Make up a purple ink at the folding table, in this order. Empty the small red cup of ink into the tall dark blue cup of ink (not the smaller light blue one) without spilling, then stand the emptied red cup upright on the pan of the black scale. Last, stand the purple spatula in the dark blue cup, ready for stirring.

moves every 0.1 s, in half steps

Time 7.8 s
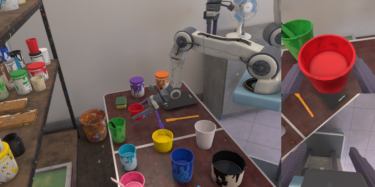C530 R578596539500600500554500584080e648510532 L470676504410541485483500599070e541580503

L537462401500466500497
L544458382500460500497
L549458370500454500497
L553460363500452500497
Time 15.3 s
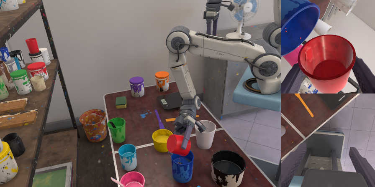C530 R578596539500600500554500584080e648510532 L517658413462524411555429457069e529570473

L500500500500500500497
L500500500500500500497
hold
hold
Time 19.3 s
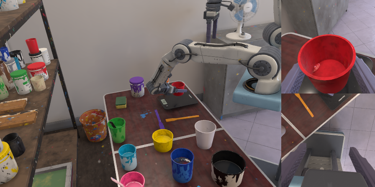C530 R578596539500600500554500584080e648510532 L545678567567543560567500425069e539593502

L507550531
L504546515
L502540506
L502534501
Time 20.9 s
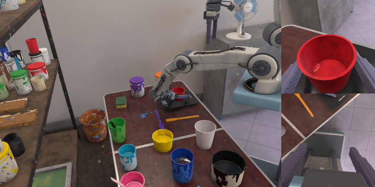C530 R578596539500600500554500584080e648510532 L545689571565541565571500429080e541606502

hold
hold
L491494490
L480486479
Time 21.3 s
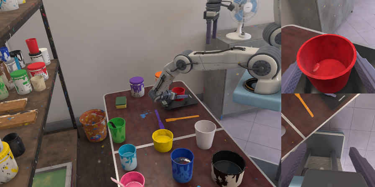C530 R578596539500600500554500584080e648510532 L545689570565541565571500429080e540606502

L460474461
L446466447
L437460439498500501500
L439460438491500498500
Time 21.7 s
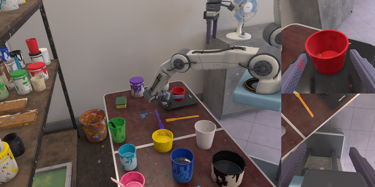C530 R578596539500600500554500584080e648510532 L537684562564541565571500429080e536602497

L448466446472498497500
L461472455451498497500
L464480460433494498500
L462486461424490502500
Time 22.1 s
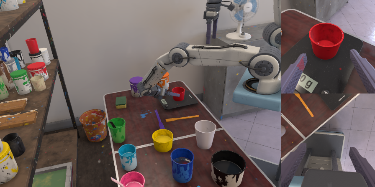C530 R578596539500600500554500584080e648510532 L530679554564555553572480433080e534594494

L456492460421484507500
L451496460423480513500
L447498459424474519500
L443500458428470526460
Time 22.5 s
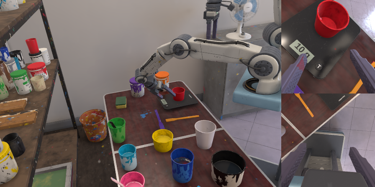C530 R578596539500600500554500584080e648510532 L522679548555578531580461455080e536585497

L440500456432466533460
L438502455438462538460
L433506454446458544485
L432512457453456548500
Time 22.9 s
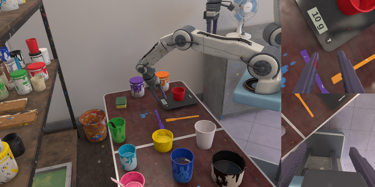C530 R578596539500600500554500584080e648510532 L512679540532594511594469486035e539577499

L438522463464456551500
L451532472475458551500
L469536484485468542500
L483532492492478531500
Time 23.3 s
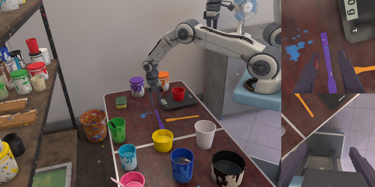C530 R578596539500600500554500584080e648510532 L504684536506600501599494511035e543571502

L492520500497488518500
hold
hold
hold
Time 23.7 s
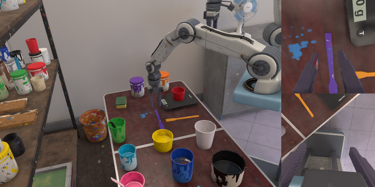C530 R578596539500600500554500584080e648510532 L503686536500600500599500514035e544571503

hold
hold
hold
hold
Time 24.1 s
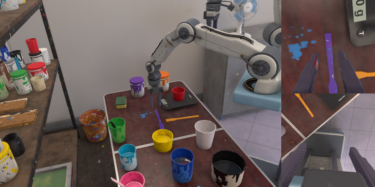C530 R578596539500600500554500584080e648510532 L504686536500600500599500514035e544571503

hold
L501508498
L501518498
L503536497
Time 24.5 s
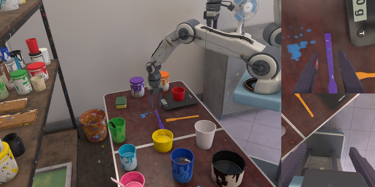C530 R578596539500600500554500584080e648510532 L504688536500600500599500514035e544571503

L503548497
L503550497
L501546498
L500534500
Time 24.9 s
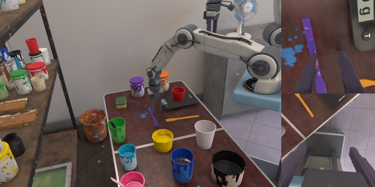C530 R578596539500600500554500584080e648510532 L504695535500600500599500514035e543577504

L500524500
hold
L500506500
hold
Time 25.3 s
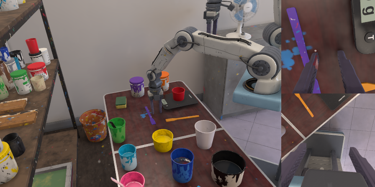C530 R578596539500600500554500584080e648510532 L504698535500600500599500514035e542580504

hold
hold
L500486500501498502500
L499472502502498501500
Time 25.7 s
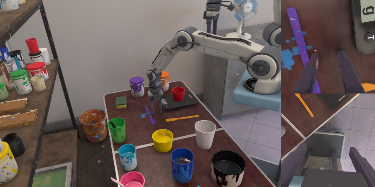C530 R578596539500600500554500584080e648510532 L504697535500600500599500515035e542580504

L492448508504496501500
L481434520506496500500
L462428533509494502500
L447432548511492501500
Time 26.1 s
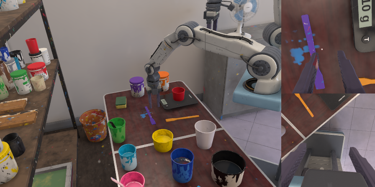C530 R578596539500600500554500584080e648510532 L502689538499600503599500517035e543574503

L438446554511492501500
L440464552509494502500
L454492542507496502500
L469514529504496501500
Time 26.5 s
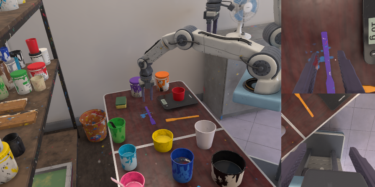C530 R578596539500600500554500584080e648510532 L491682547498600509598500521035e542578503

L484526517504496501500
L492526508
hold
hold
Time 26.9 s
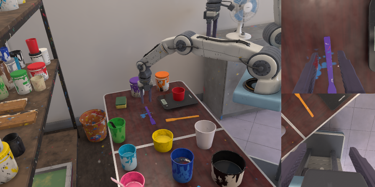C530 R578596539500600500554500584080e648510532 L490686548498599510598500522035e541584503

L500502500
hold
hold
hold
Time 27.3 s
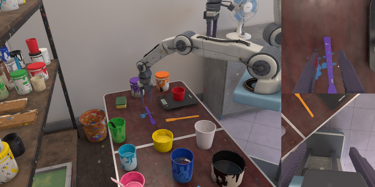C530 R578596539500600500554500584080e648510532 L490686548498599510598500522035e541584503

L500508500
L499520502
L499538504
L500550506
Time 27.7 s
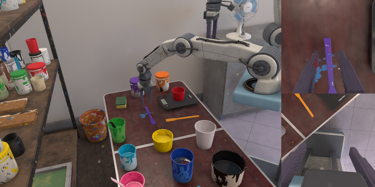C530 R578596539500600500554500584080e648510532 L490689549498599510598500522035e541587504

L500552506
L499546504
L499534502
L499524502
